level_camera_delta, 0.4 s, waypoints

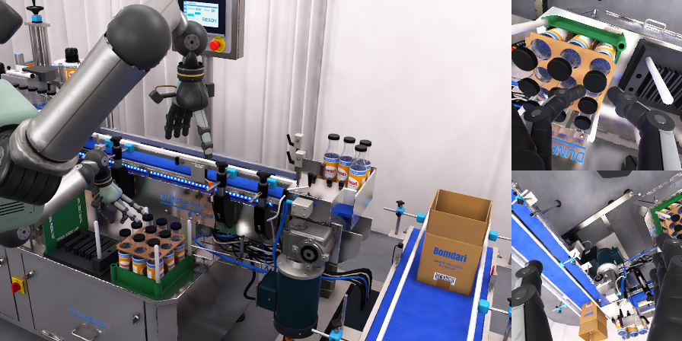R -134 417 1100, 0 100 1, -59 -1 81, 126, tips 0 -75 145, 23 74 147, 0 74 147, -23 74 147. L -454 887 1539, 19 98 7, -94 17 29, 24, tips 0 22 145, 23 -102 129, 0 -20 147, -23 -102 129. Base. Camera 1146, 2 40 91, 100 -4 0

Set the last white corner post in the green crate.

R500500500500500500500 L408501555501498500501t500500500i500500500m500500499r500500500 B500500500
